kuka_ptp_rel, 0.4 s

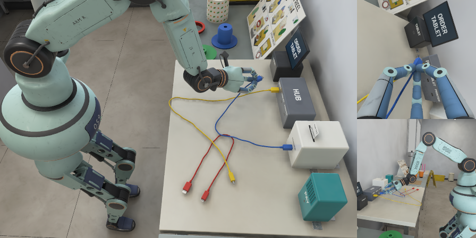R joints -5 48 110 -29 -50 70, 623 149 90, 78 44 -45, 62 -67 41, 2, tips 0 -10 146, 6 3 145, -8 6 146. Torso joints 281. Base. Camera 434 -619 812, -7 63 -78, 100 5 -5

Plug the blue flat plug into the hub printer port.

PTP_REL {A1 -0.36, A2 1.40, A3 2.79, A4 25.62, A5 -5.59, A6 -4.60}
GRIP(0.0)
SET_thumb({thumb_x 0.0, thumb_y 2.6, thumb_z -0.5})
SET_index({index_x -3.0, index_y -1.2, index_z -1.6})
SET_middle({middle_x 2.2, middle_y -1.2, middle_z -1.0})
